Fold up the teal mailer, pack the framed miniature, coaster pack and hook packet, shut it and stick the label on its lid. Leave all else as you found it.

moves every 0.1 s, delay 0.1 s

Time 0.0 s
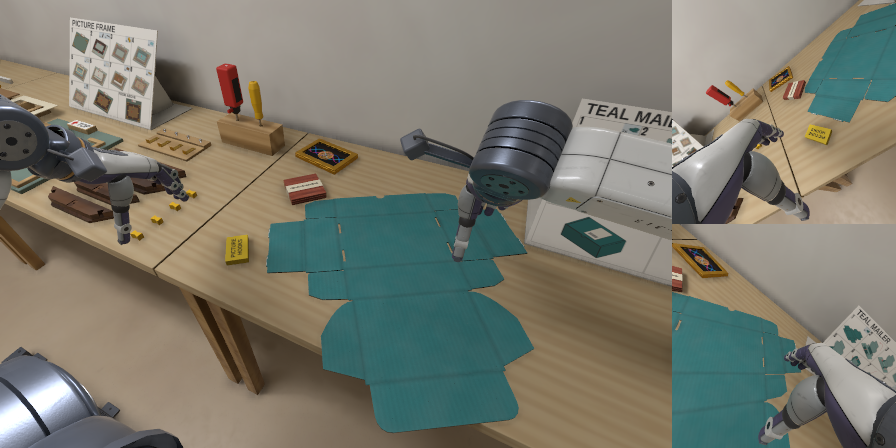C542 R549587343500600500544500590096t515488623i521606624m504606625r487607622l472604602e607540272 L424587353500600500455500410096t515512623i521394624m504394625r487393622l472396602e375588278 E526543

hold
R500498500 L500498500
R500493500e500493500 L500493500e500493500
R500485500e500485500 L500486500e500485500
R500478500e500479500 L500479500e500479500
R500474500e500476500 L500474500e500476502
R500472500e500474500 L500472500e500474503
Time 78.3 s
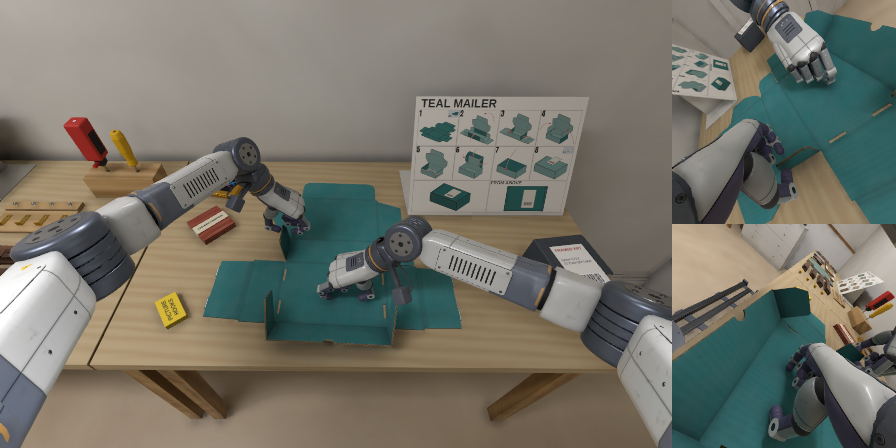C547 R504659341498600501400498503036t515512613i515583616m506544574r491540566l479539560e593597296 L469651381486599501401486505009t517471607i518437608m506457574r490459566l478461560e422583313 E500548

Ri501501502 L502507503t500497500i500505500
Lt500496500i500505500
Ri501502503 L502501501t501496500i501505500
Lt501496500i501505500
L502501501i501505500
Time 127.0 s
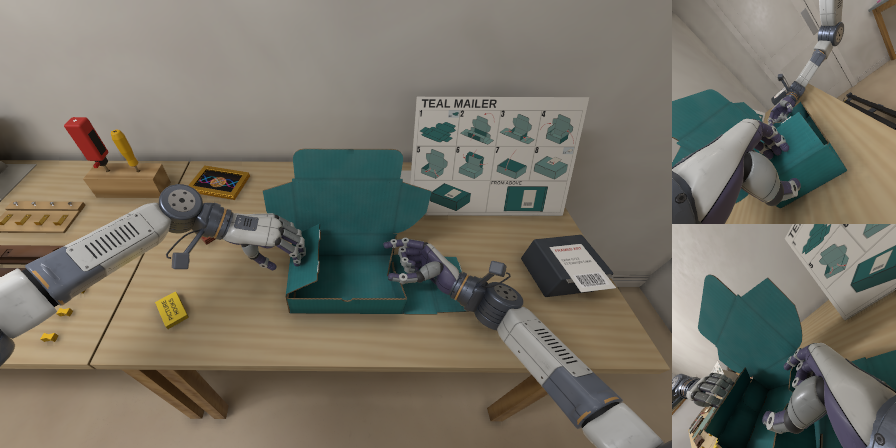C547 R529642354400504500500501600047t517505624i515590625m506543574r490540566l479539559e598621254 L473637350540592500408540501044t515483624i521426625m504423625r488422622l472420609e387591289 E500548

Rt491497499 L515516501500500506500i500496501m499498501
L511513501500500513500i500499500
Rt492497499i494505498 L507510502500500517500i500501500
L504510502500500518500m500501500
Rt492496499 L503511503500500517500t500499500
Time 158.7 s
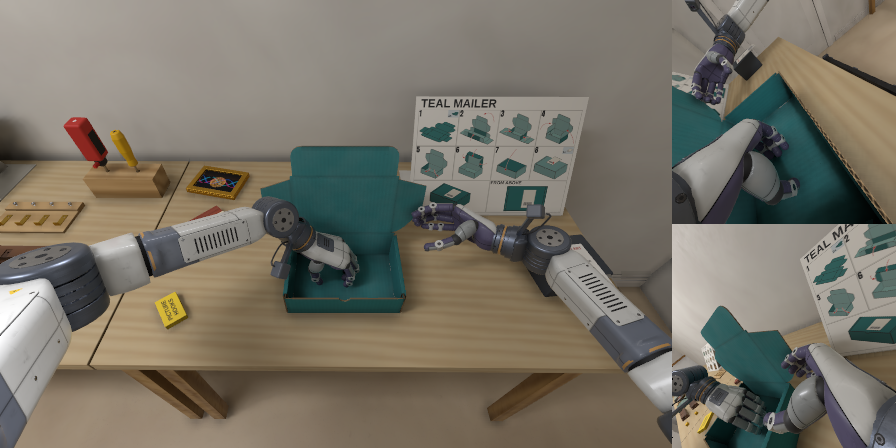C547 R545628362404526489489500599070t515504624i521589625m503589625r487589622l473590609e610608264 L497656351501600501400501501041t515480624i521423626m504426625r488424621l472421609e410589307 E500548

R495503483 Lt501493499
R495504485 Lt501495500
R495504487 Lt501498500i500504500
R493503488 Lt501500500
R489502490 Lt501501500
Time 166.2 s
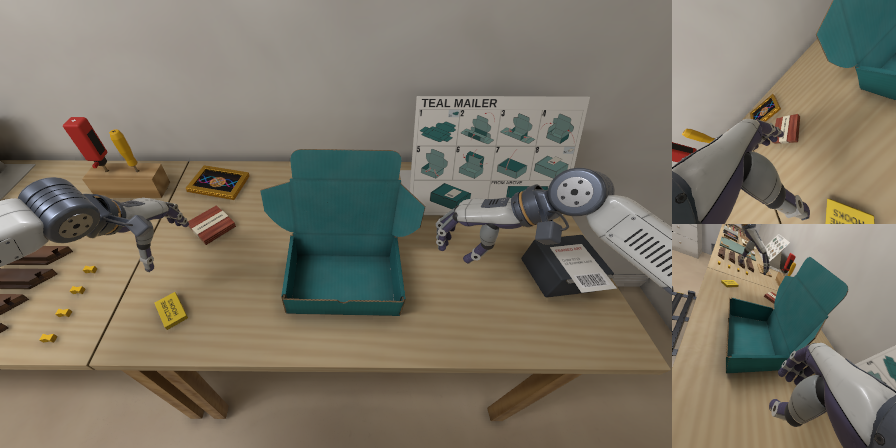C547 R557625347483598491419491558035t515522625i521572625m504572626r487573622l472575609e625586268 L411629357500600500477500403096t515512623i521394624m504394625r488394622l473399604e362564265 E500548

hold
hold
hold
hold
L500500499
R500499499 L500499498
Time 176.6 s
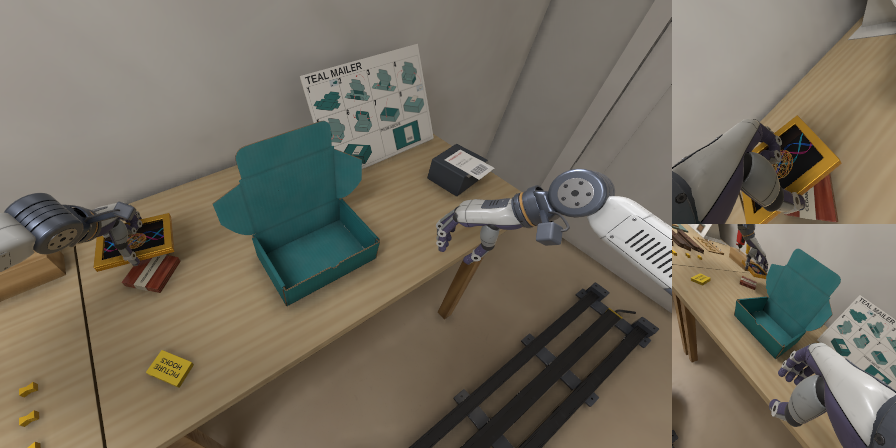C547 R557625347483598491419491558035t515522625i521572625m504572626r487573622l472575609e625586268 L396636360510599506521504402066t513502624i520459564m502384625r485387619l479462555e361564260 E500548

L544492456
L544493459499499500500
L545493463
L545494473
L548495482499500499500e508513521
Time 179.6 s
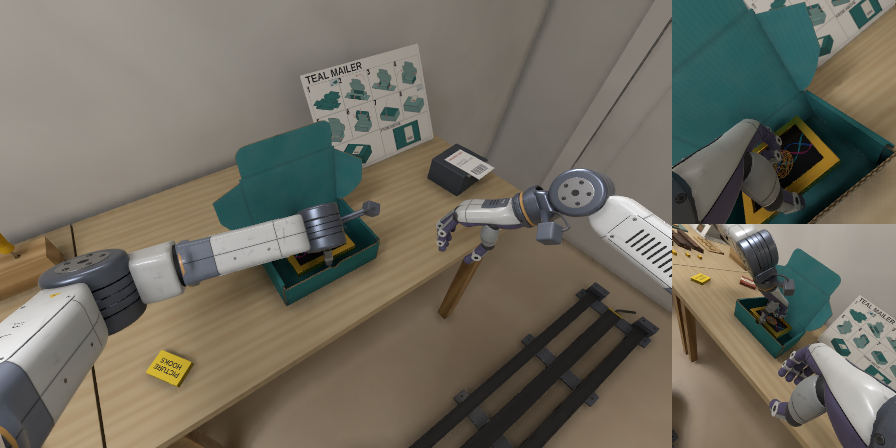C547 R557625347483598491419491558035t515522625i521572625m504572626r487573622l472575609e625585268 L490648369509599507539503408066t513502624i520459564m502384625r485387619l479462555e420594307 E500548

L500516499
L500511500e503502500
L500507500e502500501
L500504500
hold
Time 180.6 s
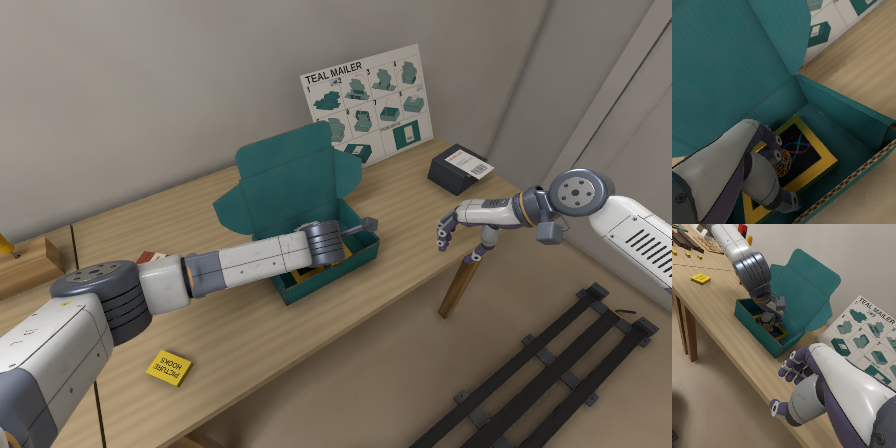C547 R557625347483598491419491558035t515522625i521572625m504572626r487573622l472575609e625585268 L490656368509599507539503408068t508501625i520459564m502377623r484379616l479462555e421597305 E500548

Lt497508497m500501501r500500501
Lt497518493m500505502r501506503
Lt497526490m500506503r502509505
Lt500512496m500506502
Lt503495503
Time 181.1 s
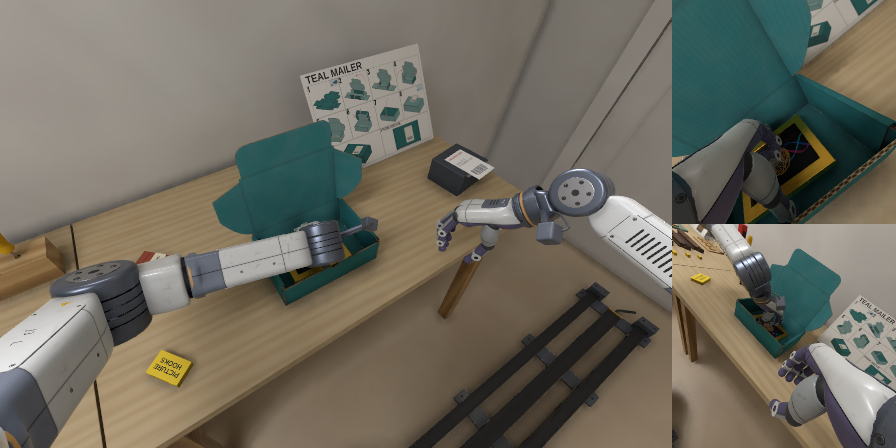C547 R557625347483598491419491558035t515522625i521572625m504572626r487573622l472575609e625585268 L490656368509599507539503408083t503515620i520459564m502376622r483379616l479462555e421597305 E500548

Lt507486506
Lt504486505m500499500
Lt499495502m501497499
Lt497501500
L500499501t497504499
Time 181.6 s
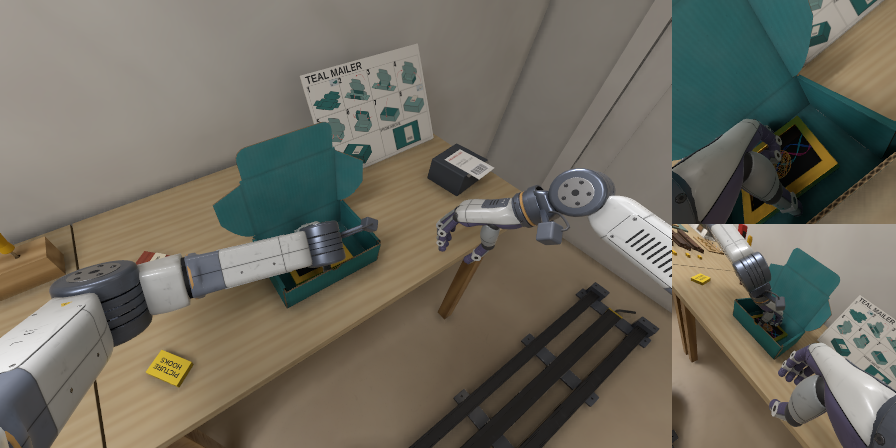C547 R557625347483598491419491558035t515522625i521572625m504572626r487573622l472575609e625585268 L490656368509599507539503408072t507506624i520459564m502379623r484382618l479462555e421597305 E500548

L500491501t499505499m501499499
L500480500t499501500m501498499
L500469500m501498499
L500464500t499498500
L500459500t499498501e495482509
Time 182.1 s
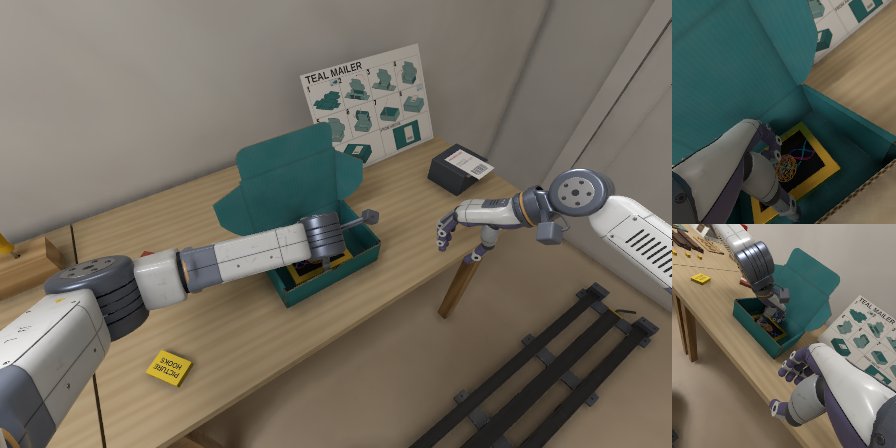C547 R557625347483598491419491558035t515522625i521572625m504572626r487573622l472575609e625585268 L490649368509599507539503408077t504509623i520459564m503377622r484382618l479462555e420595306 E500548

L500456500e496480510
L500467500e498485508
hold
hold
hold
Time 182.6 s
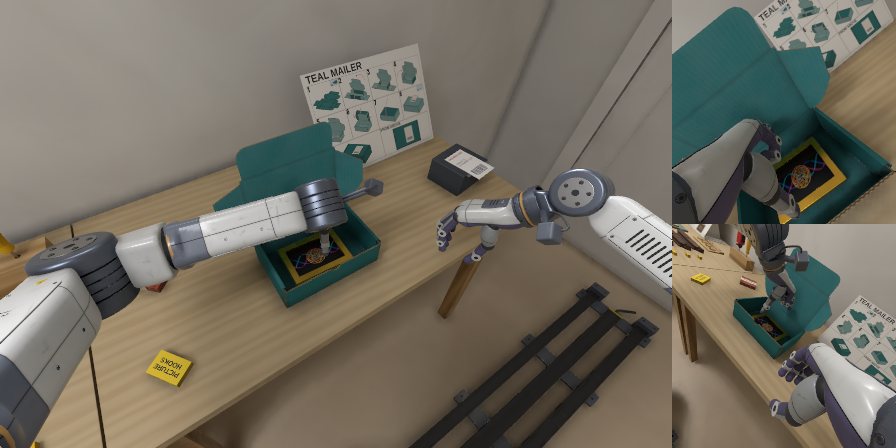C547 R557624347483598491419491558035t515522625i521572625m504572626r487573622l472575609e625585268 L490633368509599507539503408075t504507623i520459564m504376622r484382618l479462555e418588310 E500548

hold
L485498487499500501500t510498501i500503506m500516503r502514503l501503506
L469497474498501503500t511505500i500502535m500515504r503511504l501499533
L459496466498501503500i501477557m500513502l496470552
L459496466498501503500i502436550l491430536e460495482
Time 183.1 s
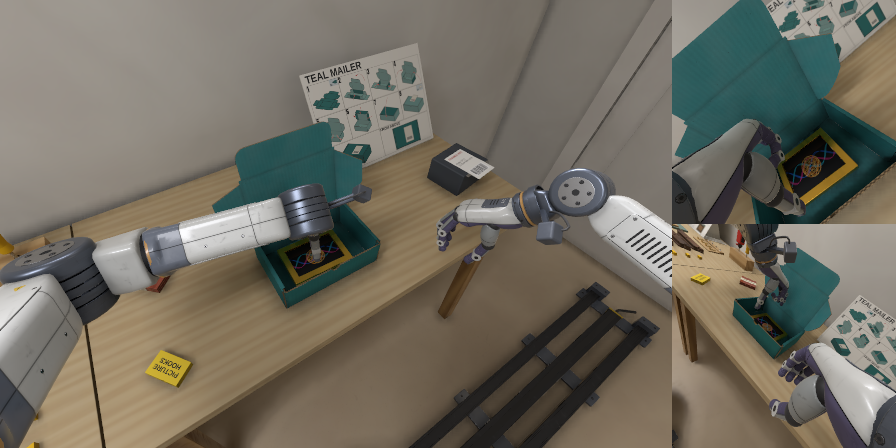C547 R557624347483598491419491558035t515522625i521572625m504572626r487573622l472575609e625585268 L480632360506600505538503407070t514511623i520460602m504391625r487393621l480460591e408588306 E500548

L460496467497501503500i501437524l491442515e460492481
L460497467496502503500i500460500l497466494e461490479
L460497466496502503500l500490495
L463497468497501503500l501494497
L476498480
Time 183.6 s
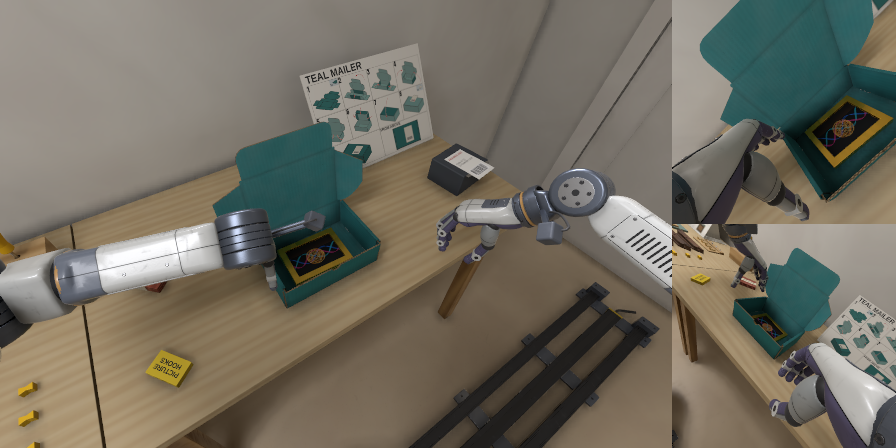C547 R557625347483598491419491558035t515522625i521572625m504572626r487573622l472575609e625585268 L460630343501600501535500407096t515512623i521399626m504394625r487393622l473399604e389584294 E500548

L491499493
hold
hold
L500500500
B501497503
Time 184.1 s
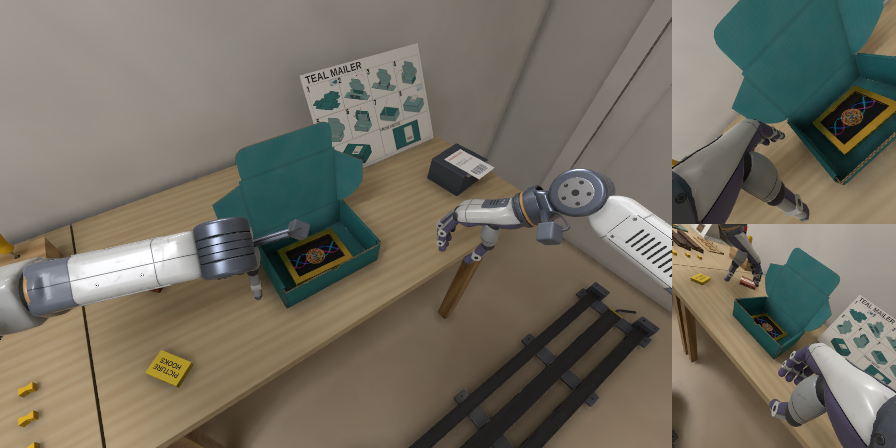C547 R557625347483598491419491558035t515522625i521572625m504572626r487573622l472575609e624585268 L458630341501600500536500407096t515512623i521399626m504394625r487393622l472395602e386584292 E500548

B506491512
B513481525
B519470539
B524459551
B528451560
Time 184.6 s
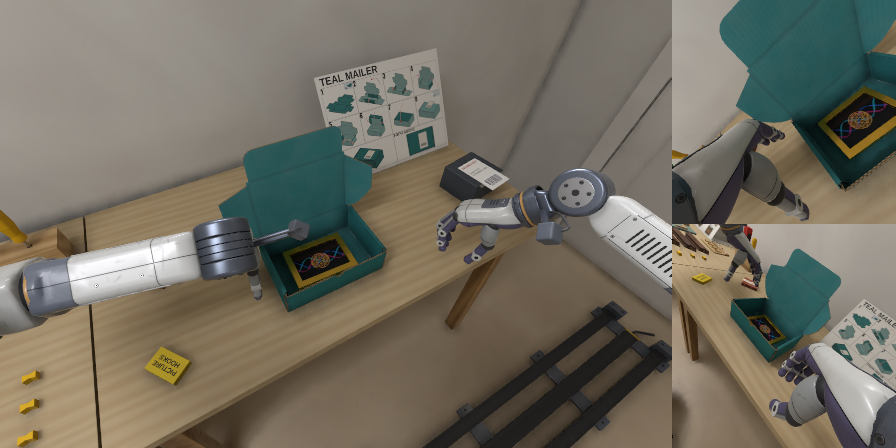C547 R557624347483598491419491558035t515522625i521572625m504572626r487573622l472575609e624585264 L458630341501600500535500407096t515512623i521399626m504394625r487393622l472395602e386584294 E500548

B529445567
B528440572
B526436574
B522435573
B517439568
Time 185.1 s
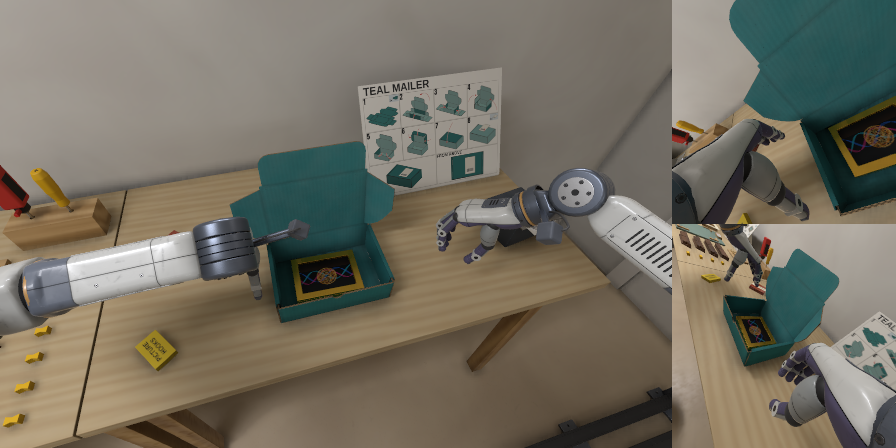C547 R557625347483598491419491558035t515522625i521572625m504572626r487573622l472575609e625585268 L458630341501600500535500407096t515512623i521399626m504394625r487393622l472395602e386584292 E500548

B513445562
B509452554
B505463542
B502474529
B501487515
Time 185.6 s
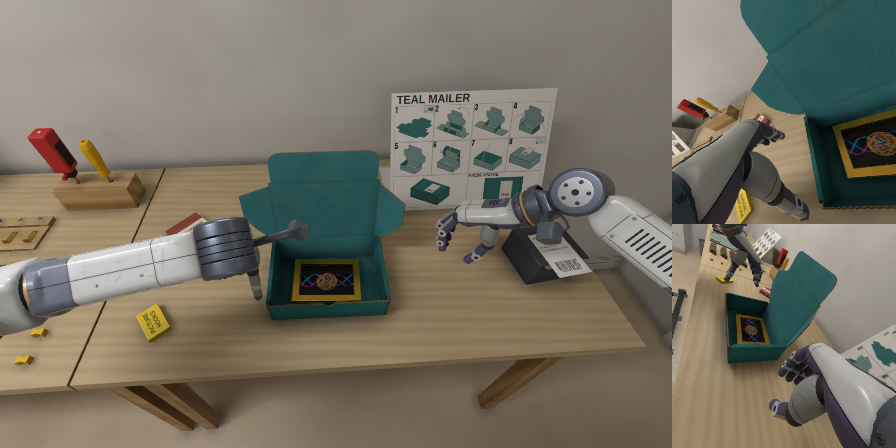C547 R557625347483598491419491558035t515522625i521572625m504572626r487573622l472575609e623585266 L458630341500600500536500407096t515512623i521399626m504394625r487393622l472395602e385584294 E500548

hold
hold
hold
hold
hold
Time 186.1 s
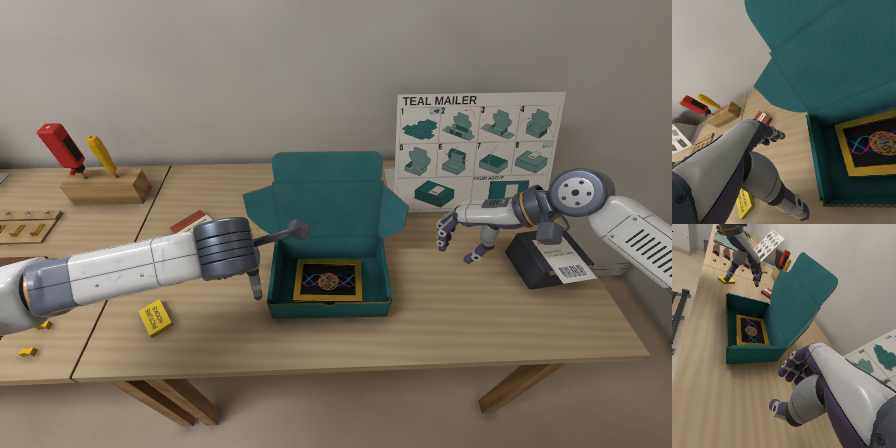C547 R557624347483598491419491558035t515522625i521572625m504572626r487573622l472575609e625585268 L458630341501600500536500407096t515512623i521399626m504394625r487393622l472395602e387584293 E500548

hold
hold
hold
hold
L497500500500502500500
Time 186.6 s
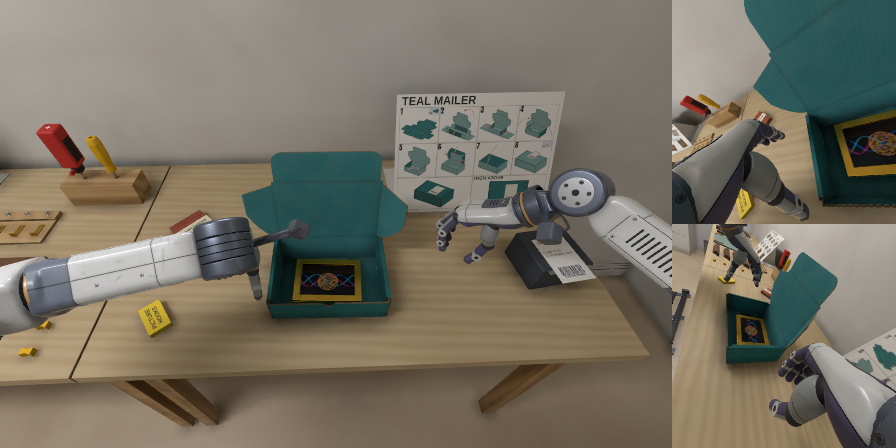C547 R557625347483598491419491558035t515522625i521572625m504572626r487573622l472575609e625585268 L458630341501600500536500407096t515512623i521399626m504394625r487393622l472395602e387584293 E500548

L481500504500512500500
L462501507500522500500
L450501509500528500500
L449501509500530500500
L451501511500530500500
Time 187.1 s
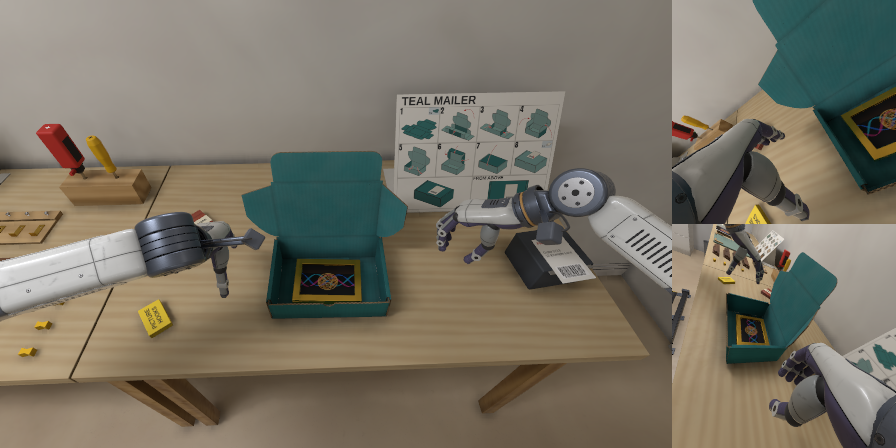C547 R557624347483598491419491558035t515522625i521572625m504572626r487573622l472575609e625585268 L443631344500600499506499400096t515512623i521399626m504394625r487393622l472395602e374576281 E500548

L453501515500529500500
L456503522500527500500
L460505529501525499500
L466508538501522499500
L471511547501519500500e511503524
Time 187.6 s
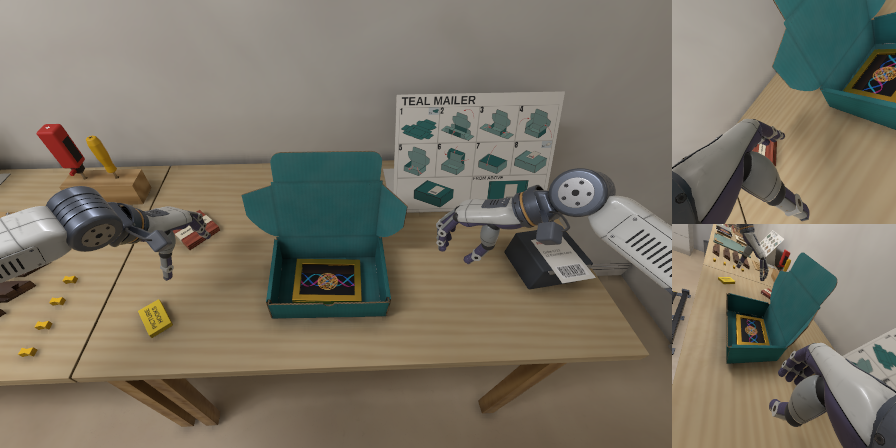C547 R557624347483598491419491558035t515522625i521572625m504572626r487573622l472575609e625585268 L420633357500600499456500410096t515512623i521399626m504394625r487393622l472395602e364566269 E500548

L477514556500517500500
L481515561500515501500
L484514557501513500500
L486514551501511501500
L488512540501509501500
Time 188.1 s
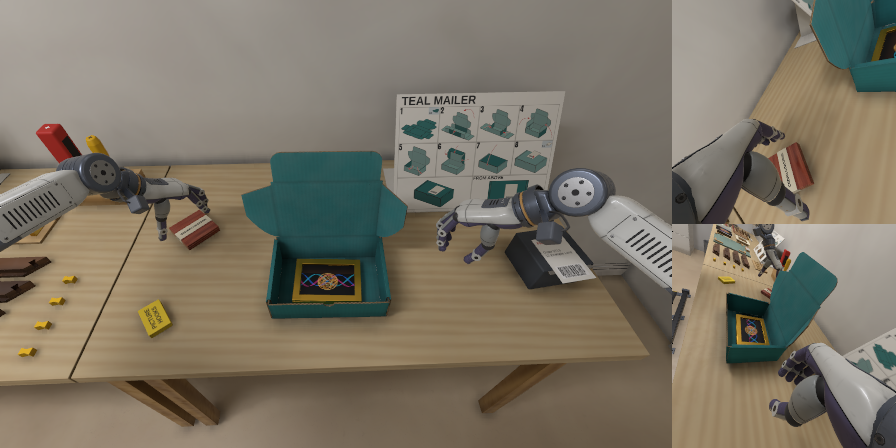C547 R557625347483598491419491558035t515522625i521572625m504572626r487573622l472575609e625585268 L411639383501600500437500423096t515512623i521399626m504394625r487393622l472395602e375572286 E500548

L494506524
hold
L499500500500500500500
hold
hold
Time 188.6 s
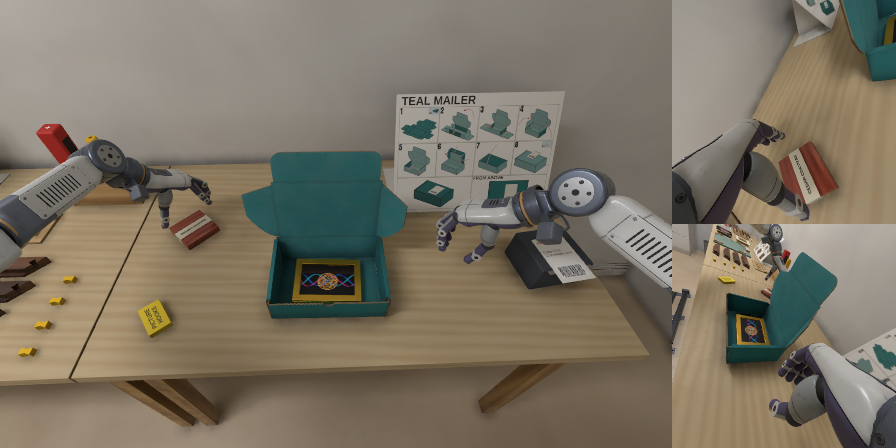C547 R557624347483598491419491558035t515522625i521572625m504572626r487573622l472575609e625585268 L409641391500600500432500427096t515512623i521399626m504394625r487393622l472395602e386576296 E500548

L499518499
L499534498
L499537497
L500525500
L500518500
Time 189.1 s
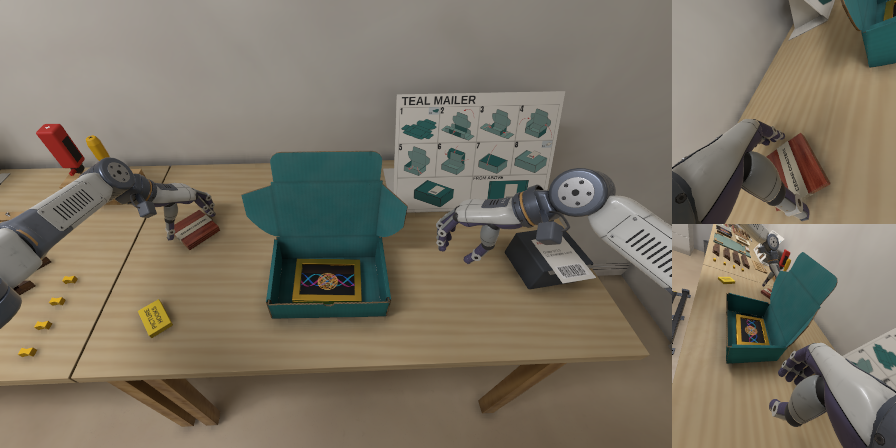C547 R557625347483598491419491558035t515522625i521572625m504572626r487573622l472575609e625585268 L408652390500600500432500427096t515512623i521399626m504394625r487393622l472395602e389581297 E500548

L501514499
L500508500
Li500495498
Li500494498
Li500493498
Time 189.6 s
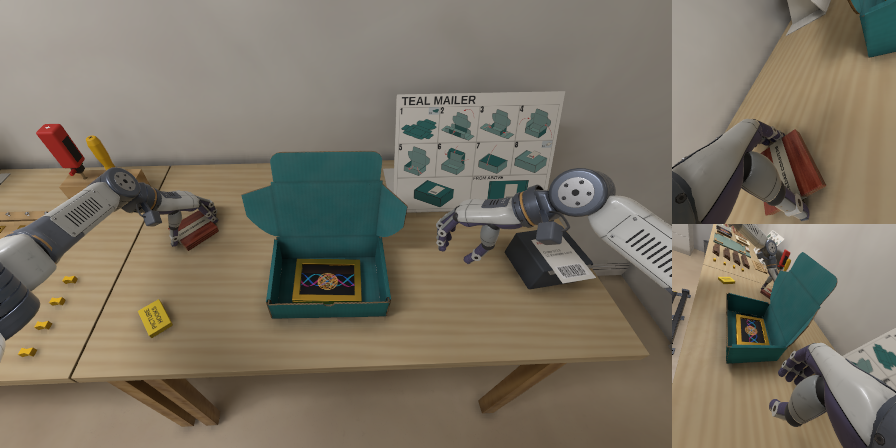C547 R557624347483598491419491558035t515522625i521572625m504572626r487573622l472575609e625585268 L409657390500600500432500427096t515512623i521398625m504394625r487393622l472395602e392584298 E500548

Li500496499
hold
Li500501500
hold
L499499501i500499500
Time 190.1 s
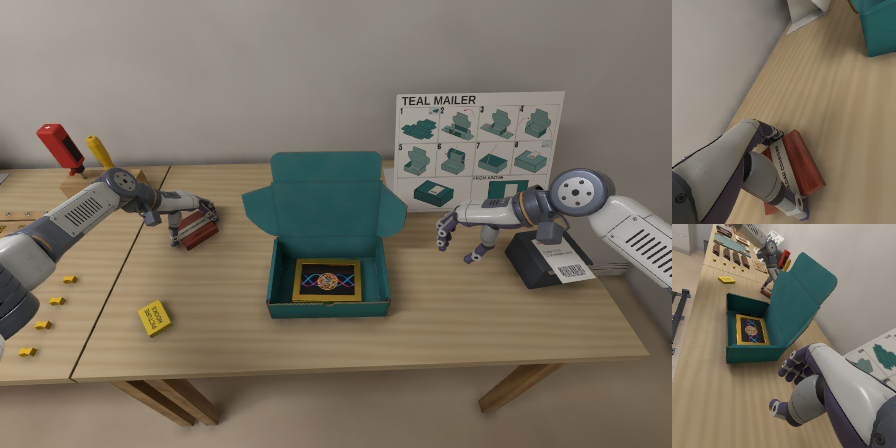C547 R557624347483598491419491558035t515522625i521572625m504572626r487573622l472575609e625585268 L408657390500600500432500427096t515512623i521396625m504394625r487393622l472395602e392584298 E500548

hold
hold
hold
Lt500495501i500508501m500506500r500506500l500504503
Lt500489501i500514501m500512500r500512500l500509505
Lt500487501i500509500m500512500r500512500
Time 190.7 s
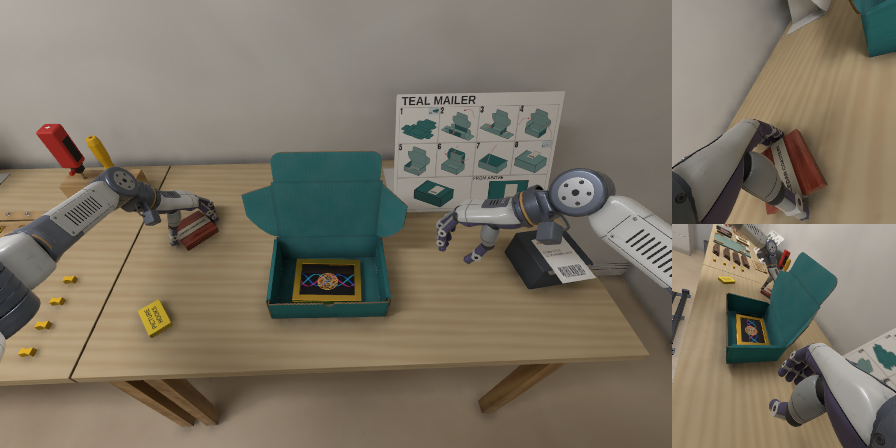C547 R557624347483598491419491558035t515522625i521572625m504572626r487573622l472575609e625585268 L408657391500600500432500427095t515509624i521400625m504397625r487397622l472398603e393584298 E500548

Lt500498500i500499500m500505500r500504500
Lt500495501i500503501m500501500l500505502
Lt500488502i500508501m500502500r500501500
Lt500480502i500511501m500504500
Lt500478502m500505500r500502500
Lt500480502r500503500
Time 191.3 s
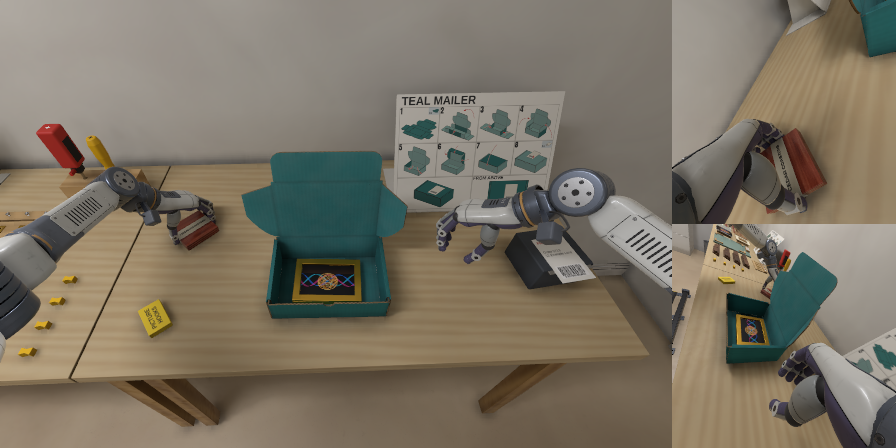C547 R557624347483598491419491558035t515522625i521572625m504572626r487573622l472575609e625585268 L408657391500600500432500427085t515504624i521404625m504403625r487403621l473408608e393584298 E500548

Li499511501
Lm500506500
Lr501504501
hold
hold
Lt499480501i500511501r500502500
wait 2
L500483499e489488497
L501466498
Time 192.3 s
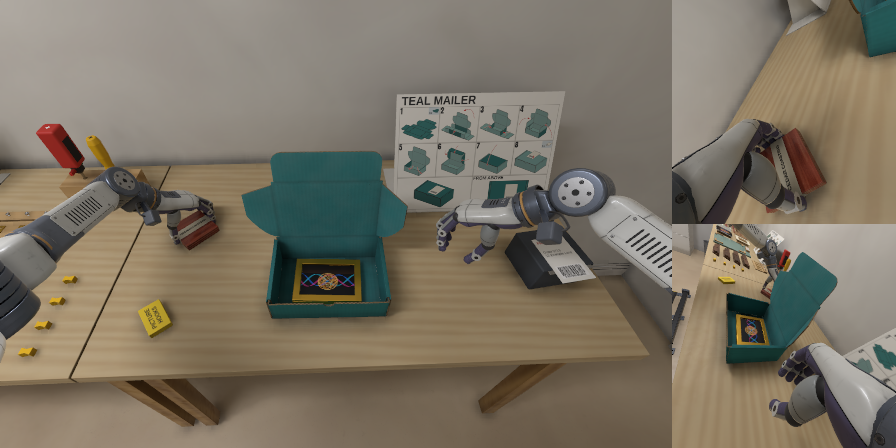C547 R557624347483598491419491558035t515522625i521572625m504572626r487573622l472575609e625585268 L408657391500600500432500427085t515504624i521404625m504403625r487403621l472408608e391582298 E500548

L502457492500498500500
L505462481500496500500
L508470467500493500500
L513478454500490500500
L517482444500488500500e463477455
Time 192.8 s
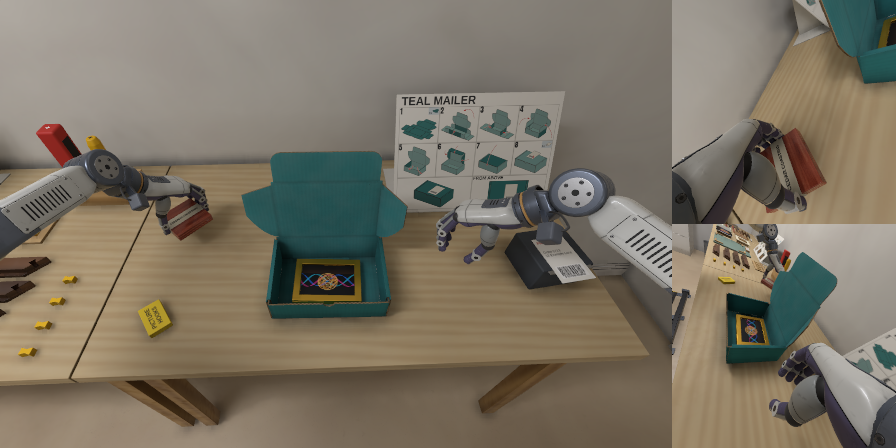C547 R557625347483598491419491558035t515522625i521572625m504572626r487573622l472575609e625585268 L410640384499600500436500423085t515504624i521404625m504403625r487403621l472408608e378574289 E500548

L521484442500488499500e470477458
L526485446499488499500
L532488453499487499500
L539491462499487499500
L546494470499487499500
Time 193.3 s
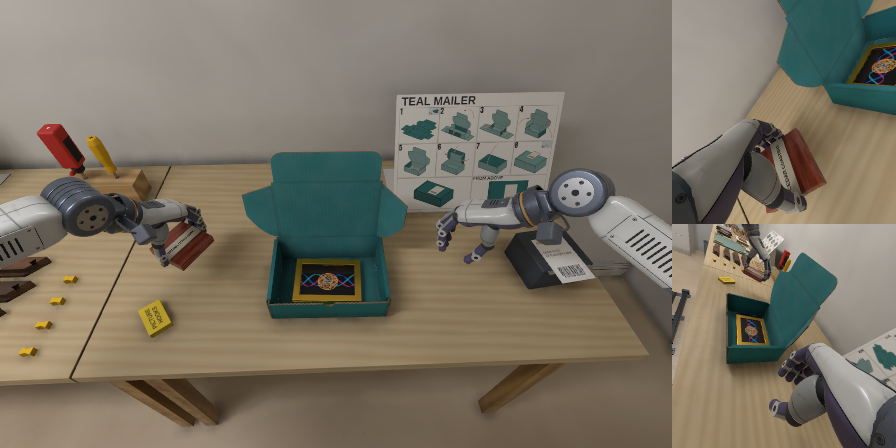C547 R557625347483598491419491558035t515522625i521572625m504572626r487573622l472575609e625585268 L420632357499600500454500411085t515504624i521404625m504403625r487403621l472408608e364564270 E500548

L554496480500487500500
L559498487500487500500
L564499491500487499500
L565500495500487499500t499481501m501506500r500503501e536525546
L564501499500488500500e544524549
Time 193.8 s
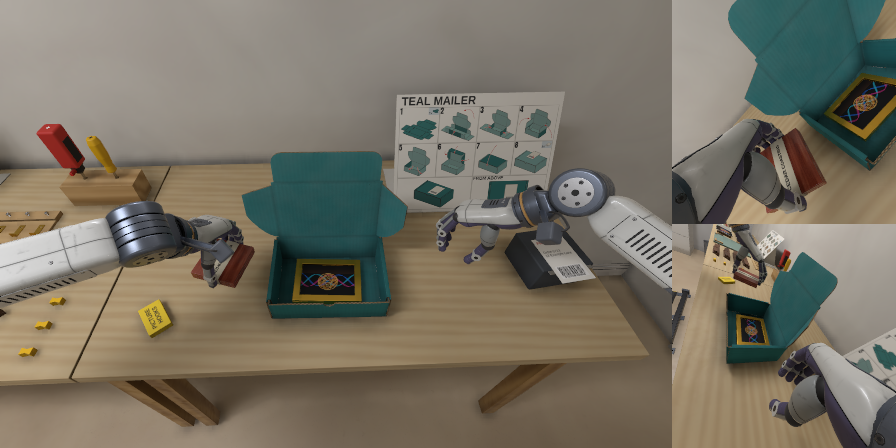C547 R557625347483598491419491558035t515522625i521572625m504572626r487573622l472575609e625585268 L448630346500600500475500403085t515504624i521404625m504403625r487403621l472408608e371572279 E500548

L564502502500490500500e551523548
L565503505499490500500e558523545
L563504509499491500500e562520540
L563504511500491500500e565517535
L559505511500492500500e561514527
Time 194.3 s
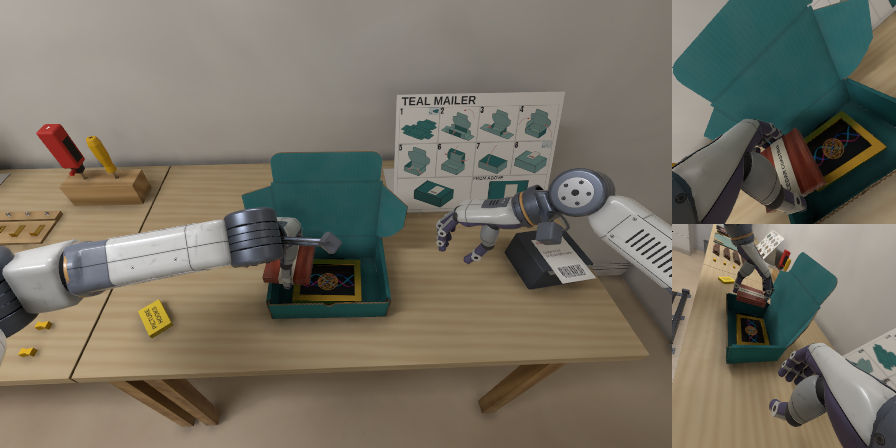C547 R557625347483598491419491558035t515522625i521572625m504572626r487573622l472575609e625585268 L480632347500600500494500400085t514504624i521404625m504403625r487403622l472408608e397584301 E500548

L539502507e541507516
hold
L500499501501500500500
Lr500502500
L499500500
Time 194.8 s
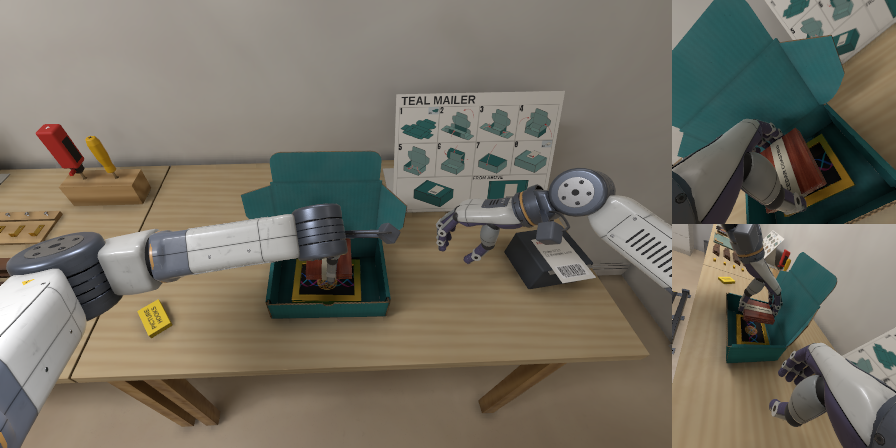C547 R557624347483598491419491558035t515522625i521572625m504572626r487573622l472575609e625585268 L496633350500600500501500400085t514504624i521404625m504403625r487403622l472408608e414587309 E500548

L500507500
L501519500
L501530500
L500536500t501481502
L500532500
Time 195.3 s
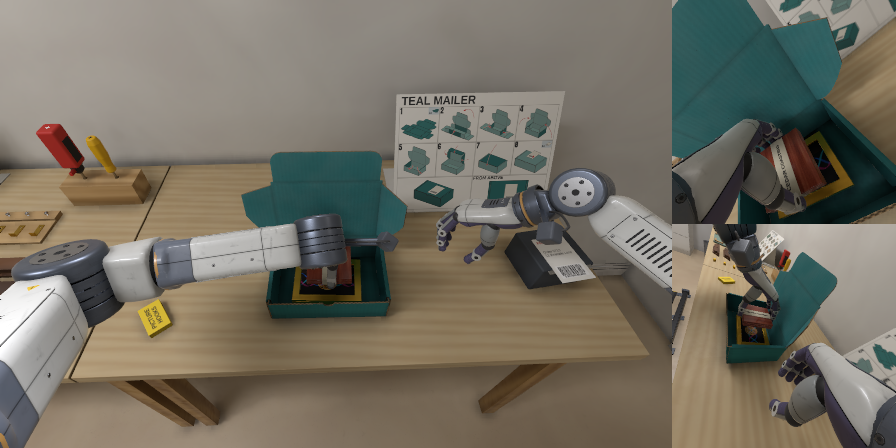C547 R557624347483598491419491558035t515522625i521572625m504572626r487573622l472575609e625585268 L496639350500600500501500400085t514504624i521404625m504403625r487403622l472408608e415590307 E500548

L500525500e502507496
L500517500
L500510500
L500508499
hold
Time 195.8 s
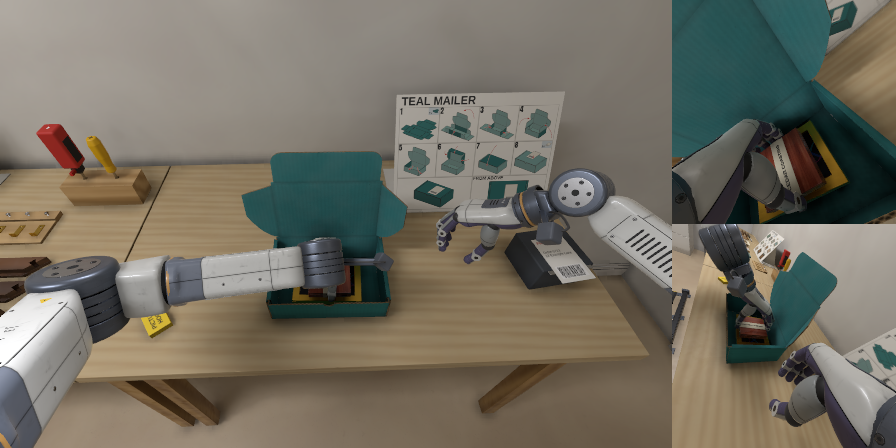C547 R557625347483598491419491558035t515522625i521572625m504572626r487573622l472575609e625585268 L496651350500600500501500400085t514504624i521404625m504403625r487403622l472408608e416594305 E500548

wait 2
Lt500491501i500505501m500503500r500501500
Lt500501500i500501500m500501500r500500501
Lt500502500i500498500m500498500r500498500l500498499
Lt500503500i500496500m500496500r500496500l500496498
Lt500504500i500493500m500493500r500495499l500491496
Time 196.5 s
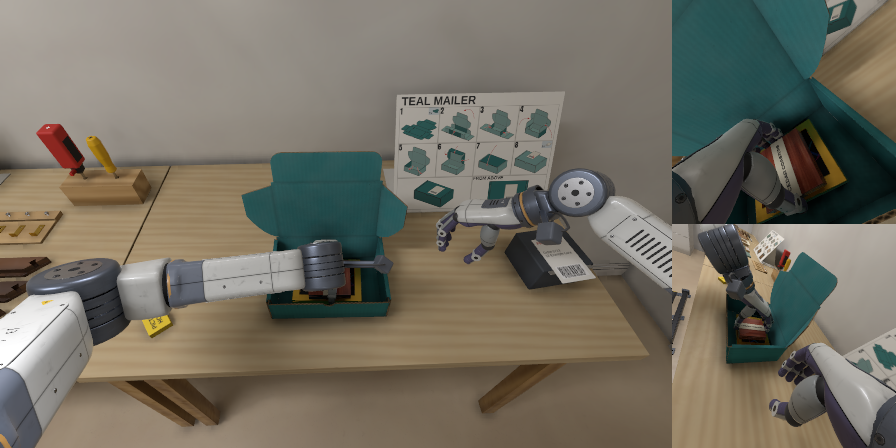C547 R557625347483598491419491558035t515522625i521572625m504572626r487573622l472575609e625585268 L496652350500600500501500400089t514507624i521403625m504403625r487402622l473408608e416595305 E500548

Lm500495500r500496500l499490495
Lt501501500l500494497
hold
Li500501500
hold
L500496500
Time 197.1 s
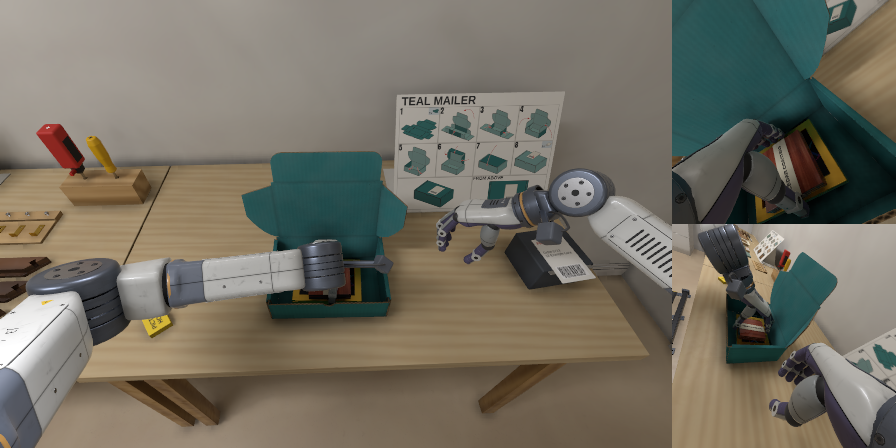C547 R557625347483598491419491558035t515522625i521572625m504572626r487573622l472575609e625585268 L496652350500600500501500400096t515510624i521397625m504396625r487397622l473399604e416595305 E500548

L500488500
L500480500
L500478500
L500482500
hold
